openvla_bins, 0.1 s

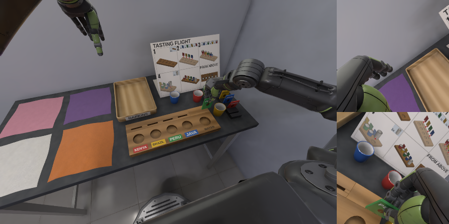R 184 -58 576, 1 64 77, -28 -74 61, 0, tips 15 39 124, 24 54 125, 6 54 125, -10 42 56, -22 42 51. L -225 -225 422, 0 64 77, 31 73 -61, 96, tips 15 12 123, 21 -106 124, 4 -106 125, -13 -107 122, -28 -104 102. Base. Head -18 50. Camera 551, 0 -64 -77

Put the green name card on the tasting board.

114 130 128 128 127 127 0 128 128 128 128 128 128 128 128 128 128 128 128 128 128 128 128 128 128 128 128 128 255 128 128 128 128 128 128 128 128 128 128 128 128 128 128 128 128 128 128 128 128
